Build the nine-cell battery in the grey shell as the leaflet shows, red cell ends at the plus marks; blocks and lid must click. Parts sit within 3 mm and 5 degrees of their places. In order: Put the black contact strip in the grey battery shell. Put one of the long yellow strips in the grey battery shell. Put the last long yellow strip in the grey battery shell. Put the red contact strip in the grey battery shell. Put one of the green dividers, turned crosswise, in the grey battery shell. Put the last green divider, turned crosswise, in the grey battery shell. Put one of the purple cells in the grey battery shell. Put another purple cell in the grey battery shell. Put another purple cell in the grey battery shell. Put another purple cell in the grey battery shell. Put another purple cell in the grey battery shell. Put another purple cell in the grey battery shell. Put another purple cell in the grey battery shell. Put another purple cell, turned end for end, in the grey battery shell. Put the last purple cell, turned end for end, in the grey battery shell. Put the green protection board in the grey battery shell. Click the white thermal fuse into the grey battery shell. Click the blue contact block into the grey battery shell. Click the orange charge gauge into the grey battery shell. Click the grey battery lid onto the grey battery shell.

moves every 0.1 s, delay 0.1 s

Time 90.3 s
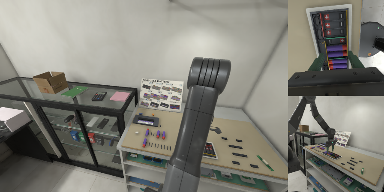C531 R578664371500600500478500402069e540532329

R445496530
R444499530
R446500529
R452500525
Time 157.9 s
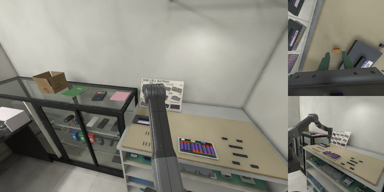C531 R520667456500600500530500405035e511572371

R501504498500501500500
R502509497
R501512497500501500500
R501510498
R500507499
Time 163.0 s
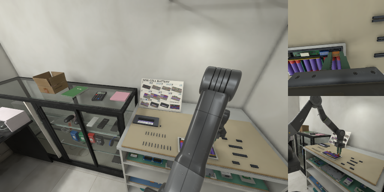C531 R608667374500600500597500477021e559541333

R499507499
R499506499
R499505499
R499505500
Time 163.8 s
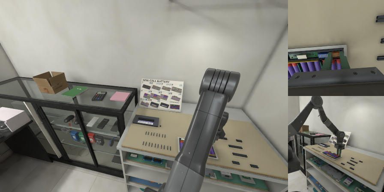C531 R608671374500600500598500478021e560543336

R499509500
R499510500
hold
hold
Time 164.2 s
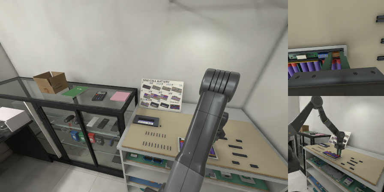C531 R608671375500600500598500478021e561544336

R499506499
R499502499
R499499499
R499498499
hold
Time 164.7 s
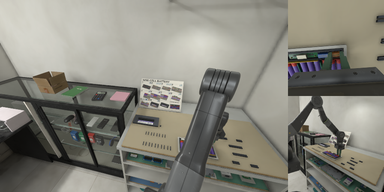C531 R608671374500600500598500478021e560543335

hold
R499498500500500500510
R499498500500500500504
R498494500
R497486500
R487481506500496500511
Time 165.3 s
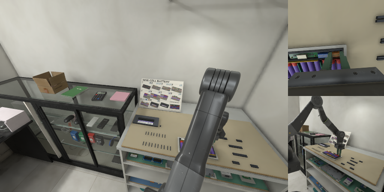C531 R608670374500600500598500478021e560543335

R471479516500490501500
R452484526501485502500
R438492533501480502500
R445497531500478501500
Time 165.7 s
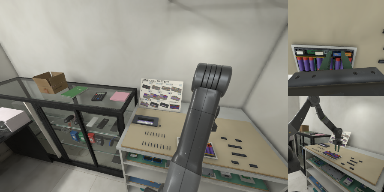C531 R591663384501600500600499499032e548538335

R447499530500477501500
R446500530501476501500
R446499530501475501500
R446499530500474501500
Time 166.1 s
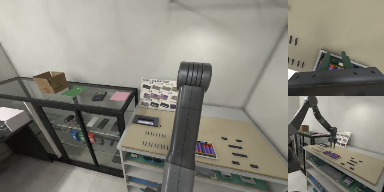C531 R571663396500600500595500530032e539538339

R446500530500474501500
R446500530501474500500
R447499530501474500500
R447499530500474501500
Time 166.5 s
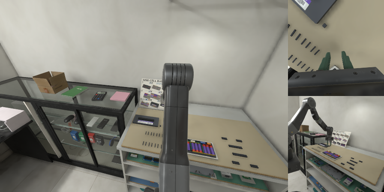C531 R545662411500600500572499569032e524541346

R447500531500475501500
R447500530501477500500
R448499528501478500500
R453499526500481501500
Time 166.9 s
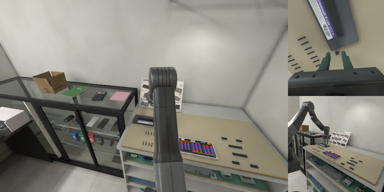C531 R521663425500600500543500590032e512547352

R459500523500485501500
R467501519501488501500
R474500514501491500500
R482501509500494500500
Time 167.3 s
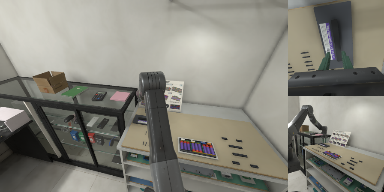C531 R506663434500600500525500597032e504553356

R490503505
R496502502501499501500
R499500500
R500499499
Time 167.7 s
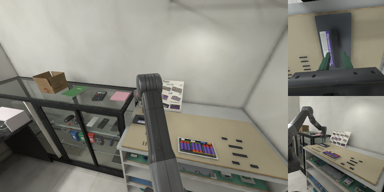C531 R503664436499600501522500598032e503554358

R500499499500500500500
hold
hold
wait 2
R502499498
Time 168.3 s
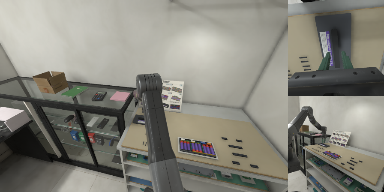C531 R503664436499600500522500598032e503554358

hold
hold
hold
R500505499
R499511500
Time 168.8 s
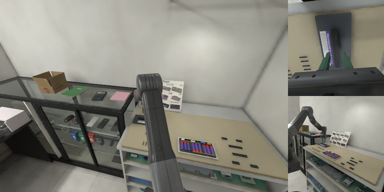C531 R503664436499600500522500598032e503554358

R499515500
R500514499
R501509499
R501505499
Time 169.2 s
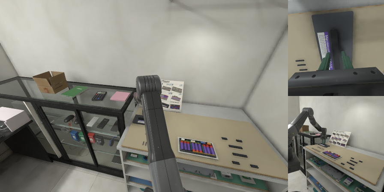C531 R503670436499600500522500598032e502557360

hold
R500500498
R500499499500500500476
hold
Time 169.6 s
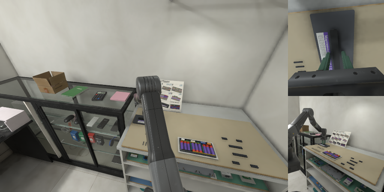C531 R503672436499600500522500598032e502558361

hold
hold
hold
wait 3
R501493498
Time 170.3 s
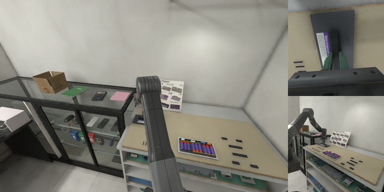C531 R503672436499600500522500598017e502558361

R502485497
R511476490
R522472482
R536478471
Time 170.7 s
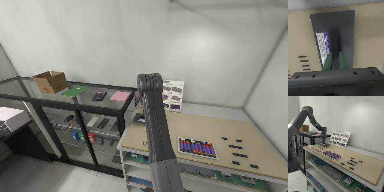C531 R508663432499600501522500598017e505551355

R546489463
R550496460
R550498460
R551499459
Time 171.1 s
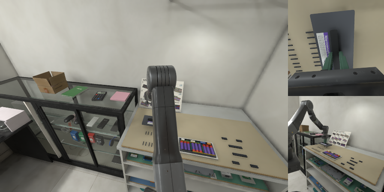C531 R528661416499600501522500598017e516541346

R551499459
R550499459
R550499459
R550499459
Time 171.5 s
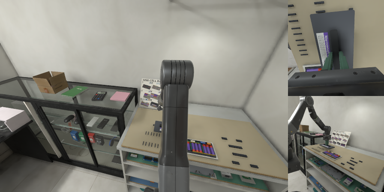C531 R547661400499600501522500598017e524536340

R550499460
R549499461
R548499462
R543500466
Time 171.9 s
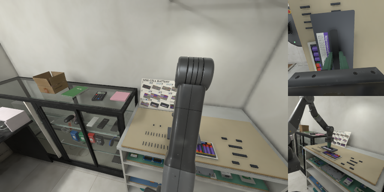C531 R572661381499600501522499598017e537532330

R536502471
R528504477
R521507483
R511508490
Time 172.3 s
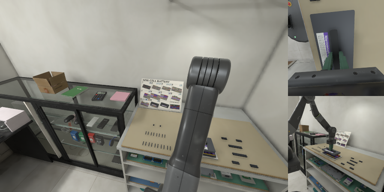C531 R584663371499600501522500598017e545532328

R503507496
R500504499
hold
hold
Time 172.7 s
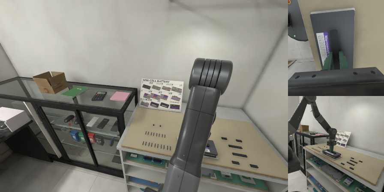C531 R586665370500600500522500598017e546533329

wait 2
R499499500
R498499500
R498499500
hold
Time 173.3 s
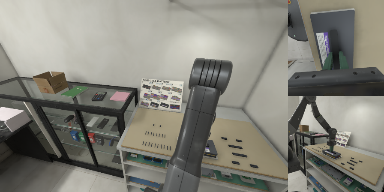C531 R585665370500600500522500598017e546533329

hold
R499502499
R499504499
R500505499
R500504499
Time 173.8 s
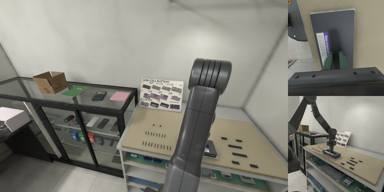C531 R585666370499600500522500598017e546534330

R499504499
R499503499
R500504499
R500506499
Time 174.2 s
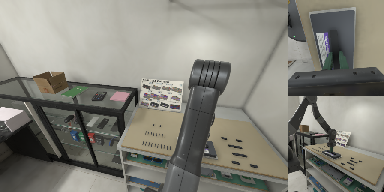C531 R585668370500600500522500598017e547535331

R499507499
R499509499
R499510499
R499511499
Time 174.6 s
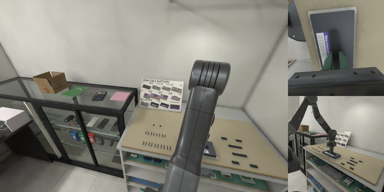C531 R585669370500600500522500598017e547535332

hold
hold
R499506499
R499502499
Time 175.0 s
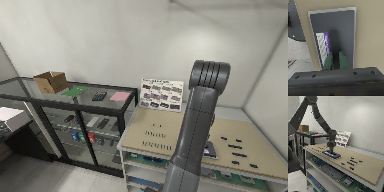C531 R585669370500600501522499598017e547535332

R499500499
R499498499
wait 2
R499498499500500500511
hold
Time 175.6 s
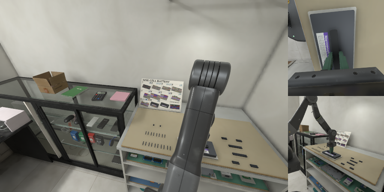C531 R585669370500600501522499598017e547535331

hold
hold
hold
hold
R500496499
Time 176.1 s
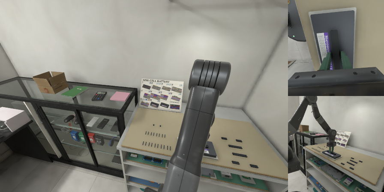C531 R585668370500600501522499598028e547535331

R500488499
R500477499500500500540
R499465499500500500540
R499460499500500500521
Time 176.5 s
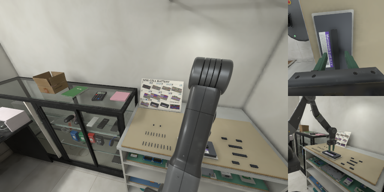C531 R585659370500600501522500598068e543531325

R499464499
R500473500
R500483500
R500491499
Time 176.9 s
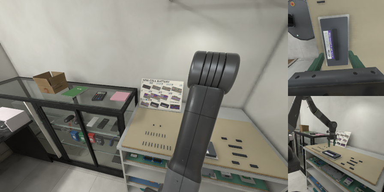C531 R585647370500600501522499598070e540526318

hold
R499499499
hold
hold
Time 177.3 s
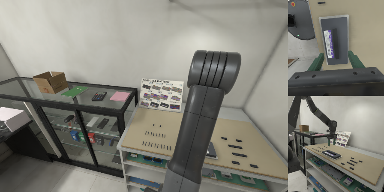C531 R585646370500600501522500598070e540526317

hold
hold
hold
hold
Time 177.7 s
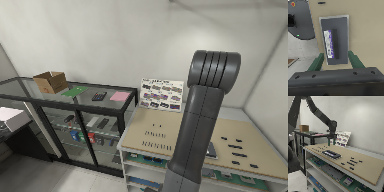C531 R585646370500600500522500598070e539526317

hold
hold
hold
hold
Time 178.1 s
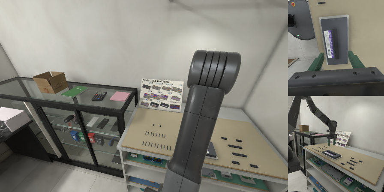C531 R585646370500600500522500598070e540526317

done
